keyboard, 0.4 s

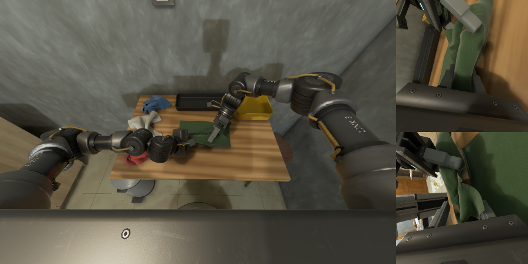R 57 541 344, -51 61 -60, 1 70 71, 60. L -24 547 346, 51 61 60, -1 70 -71, 33. Base. Head 0 55. Camera 601, 0 82 57, 100 0 0

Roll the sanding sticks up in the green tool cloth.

R> w1 x1 L> x5
